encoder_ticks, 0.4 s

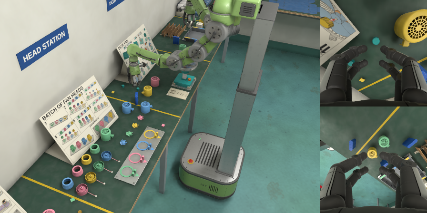R joints 40 4 68 46 105 165 110, 442 -499 266, 0 0 -100, 71 -70 0, 24, tips 19 -20 146, 18 20 146, -18 20 146, -18 -20 146. L joints -8 30 9 52 144 111 114, 604 119 59, 0 0 -100, -79 61 0, 26, tips 18 21 147, 18 -21 146, -18 -21 146, -18 21 146. Torso joints 785. Base. Camera -145 1548 1197, 28 -72 -64, -92 -38 3
2502,2092,2825,2574,3242,3923,3296,24,19,-20,146,18,20,146,-18,20,146,-18,-20,146,1952,2395,2152,2640,3683,3315,3349,26,18,21,147,18,-21,146,-18,-21,146,-18,21,146,785,0,0,2048

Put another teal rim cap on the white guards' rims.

2502,2092,2825,2574,3242,3923,3296,24,19,-20,146,18,20,146,-18,21,146,-18,-20,146,1950,2417,2096,2594,3735,3208,3402,26,18,20,146,18,-21,146,-18,-21,146,-18,20,146,785,0,0,2048
